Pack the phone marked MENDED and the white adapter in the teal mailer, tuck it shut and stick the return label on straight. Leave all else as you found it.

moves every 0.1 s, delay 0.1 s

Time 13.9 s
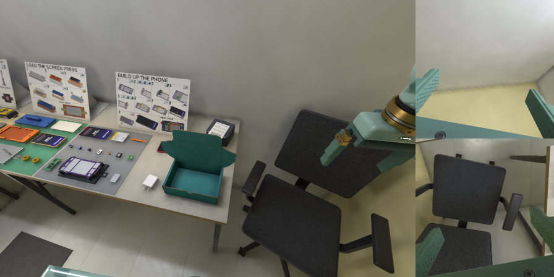C546 R584576302500600503401500513110e635536252 L469475344568485572491401488110e379528280

L483608528447489499500e498517500
L481614520448487501500e500517502
L479616511451485503500e501519503
L478615500453484505500e502518503
L477609490456484506500e503520503
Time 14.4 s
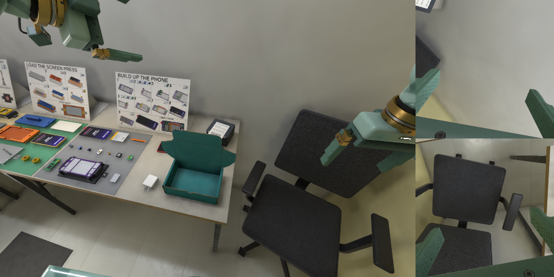C546 R584576302500600503401500513110e635536251 L459535355551555567481431570110e378538280

L476598482461484508500e503518503
L477586476466485509500e502517502
L478573474471487510500e503516502
L480560474475489509500e502512501
L483547475480491508500e502510500
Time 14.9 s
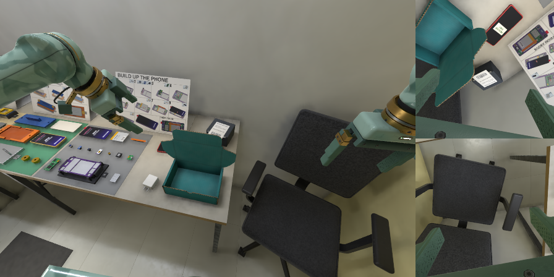C546 R584576302500600503401500513110e635537251 L447583343527592528464483592110e379547281

L486536478485493507500e502509500
L490525483489495506500e502506501
L493516489492497504500e501504501
L497507494
hold
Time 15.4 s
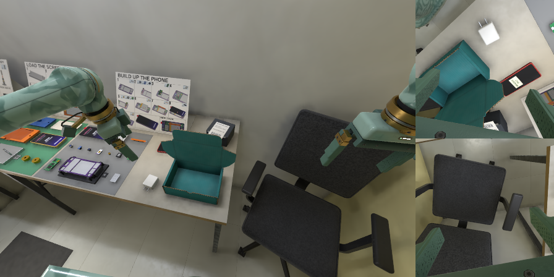C546 R584576302500600503401500513110e635537252 L441598334516598508455500589110e379550280

hold
hold
hold
B500502498
B499507491
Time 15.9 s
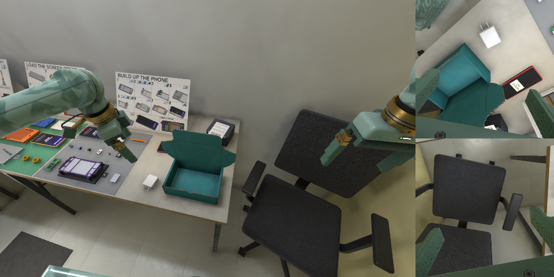C546 R584576302500600503401500513110e635537252 L441598334516598508455500590110e379550280

B498514480
R498499499 B497522468
B496530458
B495537450
B494542442
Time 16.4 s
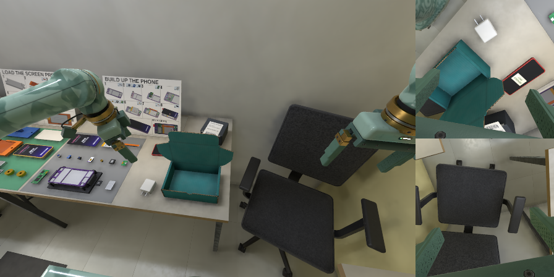C546 R584576302500600503401500513110e634537252 L441598334516598508455500590110e379550280

B494546436
B495549433
B495550432
B495549432
B495547435
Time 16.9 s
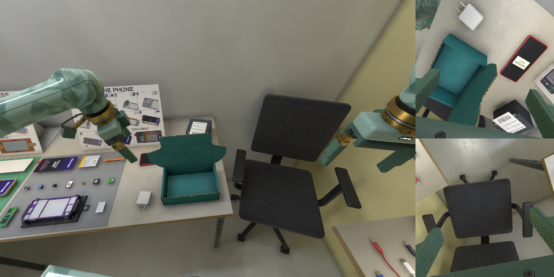C546 R584576302500600503401500513110e635537252 L441598334516598508455500590110e380550280

B495544440
B495539446
B495533454
B496526464
B497519475
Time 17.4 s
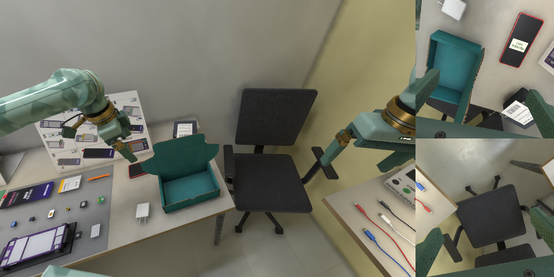C546 R584576302501600503401500513110e635537252 L441598334516598508455500590110e380550281

B498510486
hold
hold
hold
L499500500
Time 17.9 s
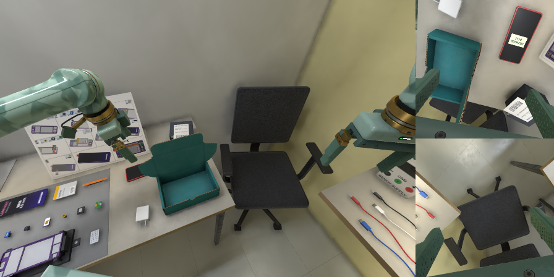C546 R584576302500600503401500513110e634537252 L441598334516598508455500590110e379550280

hold
hold
hold
L495508498
L488518496500500500496
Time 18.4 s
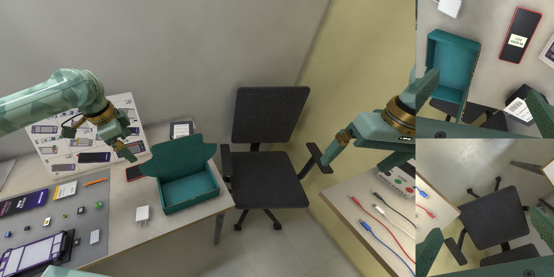C546 R584576302500600503401500513110e635537252 L440600334516598508455500590110e379551280

L479533498
L472544502500500500497
L472550511500501500500
L476551521500501500497
L484551529
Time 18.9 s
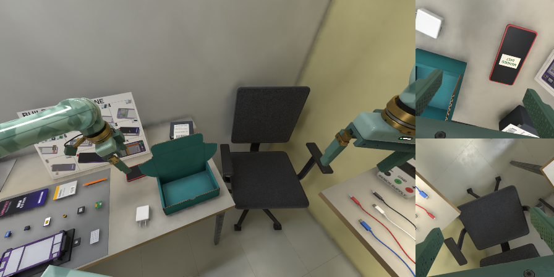C546 R584576302500600503401500513110e635537252 L427623338516598507457501590100e378557275

L493551533
L503551532
L511549528
L513538519501501500500
L511525511
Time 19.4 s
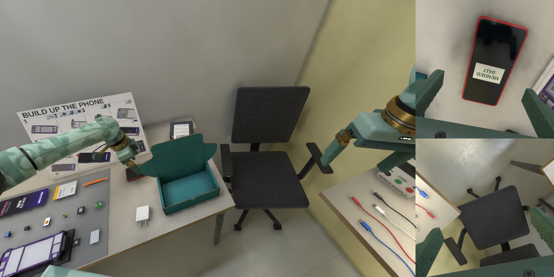C546 R584576302501600503401500513110e635537251 L428648352516598506458501591100e392572285

L507511505
L503503501
hold
hold
hold
hold
